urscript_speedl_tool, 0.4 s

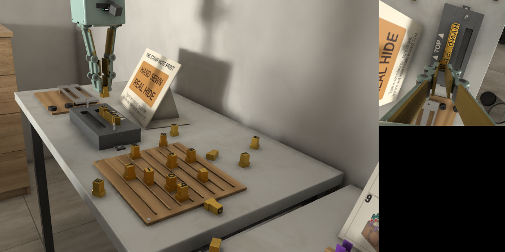R -234 251 945, 2 100 -1, -74 1 -67, 15. Camera 369, 2 36 93, 100 -6 0

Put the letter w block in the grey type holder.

speedl(in_tool([-0.031, 0.015, 0.078, 0.01, 0.00, 0.27]), a=5)
rq_move(255)
